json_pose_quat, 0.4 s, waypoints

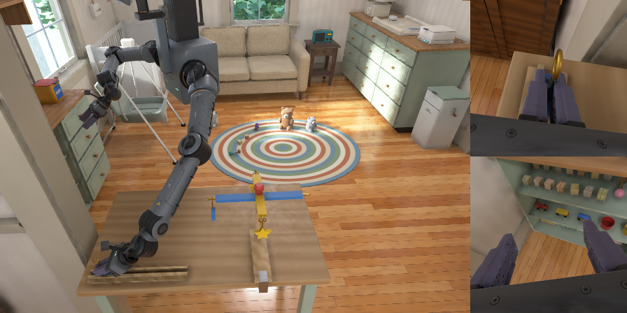R 505 -219 208, 82 -1 -57, 0 -100 1, 82. L 636 564 40, 72 -43 -54, -51 -86 0, 11. Base. Camera 540 1335 937, -41 -70 -58, -85 53 -3
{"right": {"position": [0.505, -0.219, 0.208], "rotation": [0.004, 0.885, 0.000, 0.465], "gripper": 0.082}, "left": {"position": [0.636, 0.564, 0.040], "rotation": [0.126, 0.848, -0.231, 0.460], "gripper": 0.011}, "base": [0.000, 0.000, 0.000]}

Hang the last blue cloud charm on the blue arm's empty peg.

{"left": {"position": [0.636, 0.565, 0.198], "gripper": 0.000}}
